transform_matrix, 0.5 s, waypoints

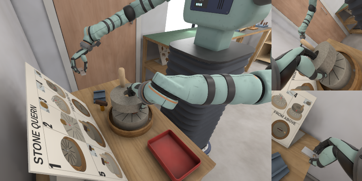R 593 -275 923, 6 31 -95, 100 -1 6, 17, tips 13 22 104, 19 52 105, 4 52 105. L 478 94 934, 0 -27 -96, -2 96 -27, 49, tips 13 -9 105, 17 -69 105, 4 -71 105. Base. Camera 681 425 1262, -42 -70 -58, -86 51 1
right matrix: -0.010 0.998 0.060 0.593 0.949 -0.009 0.314 -0.275 0.314 0.060 -0.947 0.923; gripper: 0.017; thumb: 0.013 0.022 0.104; index: 0.019 0.052 0.105; middle: 0.004 0.052 0.105
left matrix: -1.000 -0.017 0.005 0.478 -0.017 0.962 -0.274 0.094 0.000 -0.274 -0.962 0.934; gripper: 0.049; thumb: 0.013 -0.009 0.105; index: 0.017 -0.069 0.105; middle: 0.004 -0.071 0.105
base: 0.000 0.000 0.000

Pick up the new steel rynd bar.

right matrix: -0.010 0.998 0.061 0.592 0.949 -0.010 0.315 -0.276 0.315 0.061 -0.947 0.924; gripper: 0.002; thumb: 0.014 0.037 0.100; index: 0.018 0.043 0.102; middle: 0.004 0.046 0.103
left matrix: -0.992 -0.120 0.042 0.446 -0.127 0.945 -0.300 0.009 -0.004 -0.303 -0.953 0.939; gripper: 0.034; thumb: 0.016 -0.045 0.095; index: 0.017 -0.048 0.101; middle: 0.004 -0.058 0.102
